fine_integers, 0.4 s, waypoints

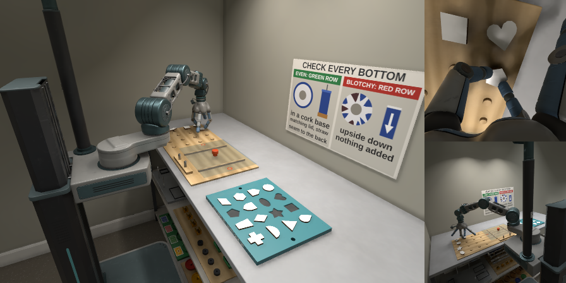R 583 405 41, 0 0 -100, 83 -56 0, 21, tips 0 -19 158, 123 0 139, 0 21 159, -123 0 139. Base. Camera 25 -924 558, 39 83 -40, 90 -43 -1
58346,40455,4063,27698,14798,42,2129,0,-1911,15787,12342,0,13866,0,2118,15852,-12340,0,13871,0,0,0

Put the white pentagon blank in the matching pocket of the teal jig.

58348,40461,4623,27716,14776,-11,643,0,-886,15274,11174,0,14779,0,418,14952,-11283,0,14690,0,1,-1
